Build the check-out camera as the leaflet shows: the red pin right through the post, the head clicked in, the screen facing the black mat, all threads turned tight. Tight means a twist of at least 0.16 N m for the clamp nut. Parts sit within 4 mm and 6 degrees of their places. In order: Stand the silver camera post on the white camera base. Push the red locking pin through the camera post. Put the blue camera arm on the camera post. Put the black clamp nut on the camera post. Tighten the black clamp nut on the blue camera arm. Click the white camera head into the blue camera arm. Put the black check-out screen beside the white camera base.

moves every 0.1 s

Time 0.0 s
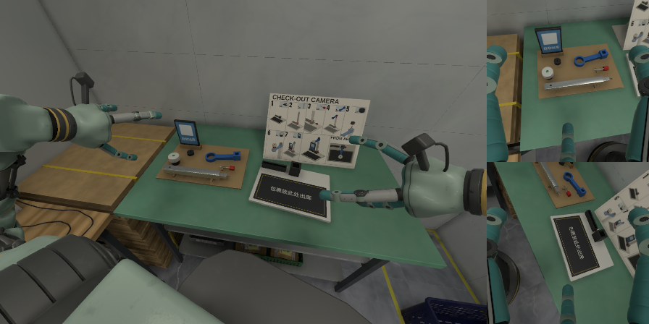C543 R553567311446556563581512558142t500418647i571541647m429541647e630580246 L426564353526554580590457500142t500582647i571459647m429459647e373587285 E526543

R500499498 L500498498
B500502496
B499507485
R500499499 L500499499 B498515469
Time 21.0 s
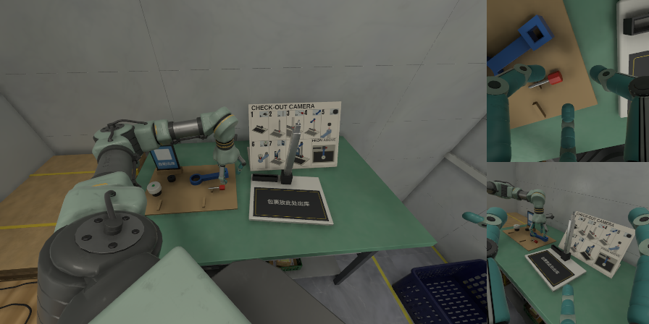C542 R617562296430491571564535568142t500418647i571541647m429541647e622601205 L484626375500600507598499519060t500538647i533481646m467481647e418568345 E541541

L484521491492512505500
L492517494
L496512496
L499506498
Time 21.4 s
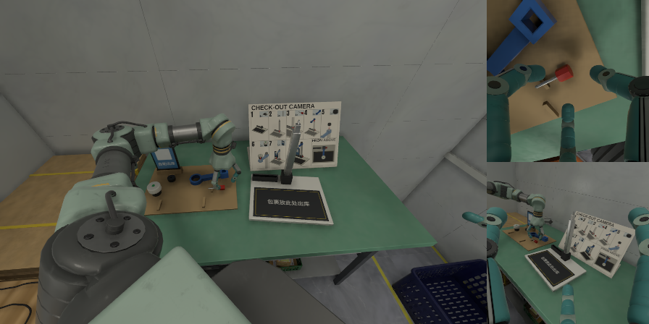C542 R617562296430491571564535568142t500418647i571541647m429541647e622601205 L480633372496600500600504508060t500538647i533481646m467481647e418569344 E541541

L500502499
hold
hold
hold
L500502499500501500500t500491500i493504500m508504500
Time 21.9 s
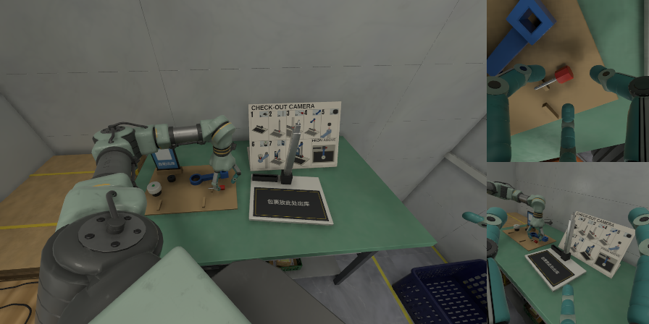C542 R617562296430491570564535568142t500418647i571541647m429541647e622601205 L480633372496600500600504509060t500538647i533481646m467481647e418569344 E541541

L500506499t500488500i490506500m511506500
L500512499t500495500i496503500m504502500
L500516500500501500500t500492497i489506497m511507496
L500517500t500498500i497501500m503502500
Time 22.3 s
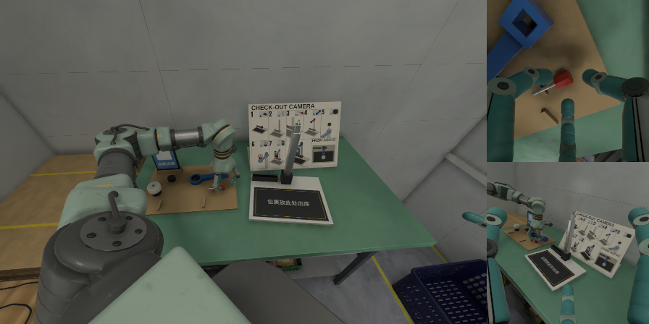C542 R617562296430491570564535568142t500418647i571541647m429541647e622601205 L480637372496600500600504507041t500528646i525486646m475486646e418571344 E541541

L500516500t500493498i492505497m509505497
L500511499t500484494i482511491m519511491
L499507498t500497499i496502499m504502499
L499503498t500506502i506496503m493496503
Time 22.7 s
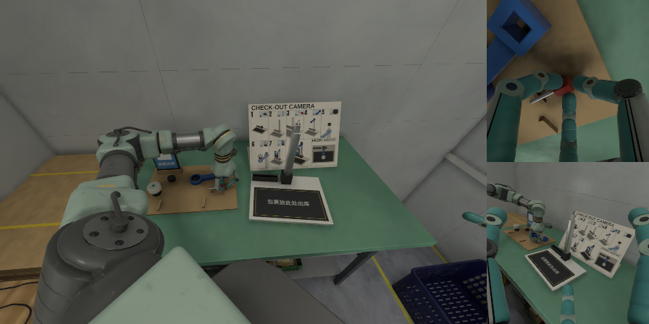C542 R617562296430491570564535568142t500418647i571541647m429541647e622601205 L480641373496600500600504507018t500517643i516493643m486493643e419572344 E541541

Li509493505m490492505
Li508494504m490493504
Lt500502501i503498501m497498501
Li499500500
Li499501500
